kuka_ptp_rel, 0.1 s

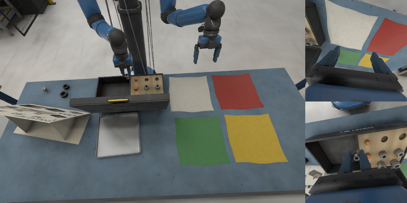R joints -30 4 107 -4 -105 28, 432 -30 150, 13 -1 -99, 0 100 -1, 25. L joints 33 3 120 11 -106 -28, 445 405 224, 34 0 -94, 0 100 0, 94. Torso joints 837. Base. Camera 958 106 788, -46 0 -89, 8 100 -4

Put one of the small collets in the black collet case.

R: PTP_REL {A1 -2.40, A2 2.05, A3 -2.67, A4 0.15, A5 0.01, A6 2.41}
R: GRIP(0.0)
